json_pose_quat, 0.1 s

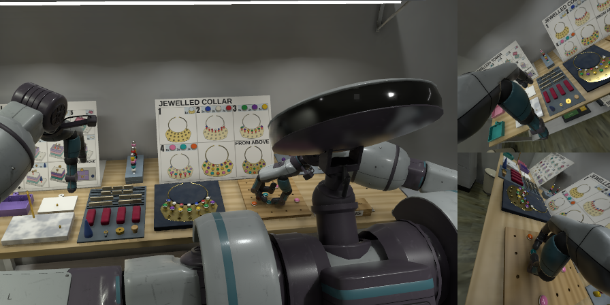R 718 -60 14, 4 6 -100, 51 86 7, 2, tips 24 39 134, 27 71 136, 8 54 85. L 603 495 251, 0 0 -100, -100 0 0, 119, tips 21 14 152, 30 -130 154, 6 -130 154. Base. Camera -352 283 795, 87 -17 -47, -18 -98 2
{"right": {"position": [0.718, -0.060, 0.014], "rotation": [0.010, 0.263, 0.964, 0.035], "gripper": 0.002, "thumb": [0.024, 0.039, 0.134], "index": [0.027, 0.071, 0.136], "middle": [0.008, 0.054, 0.085]}, "left": {"position": [0.603, 0.495, 0.251], "rotation": [0.000, 0.707, -0.707, 0.000], "gripper": 0.119, "thumb": [0.021, 0.014, 0.152], "index": [0.030, -0.130, 0.154], "middle": [0.006, -0.130, 0.154]}, "base": [0.000, 0.000, 0.000]}

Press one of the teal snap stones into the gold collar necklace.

{"right": {"position": [0.718, -0.058, 0.024], "gripper": 0.000, "thumb": [0.025, 0.047, 0.130], "index": [0.029, 0.063, 0.132], "middle": [0.008, 0.054, 0.081]}, "left": {"position": [0.603, 0.495, 0.252]}}
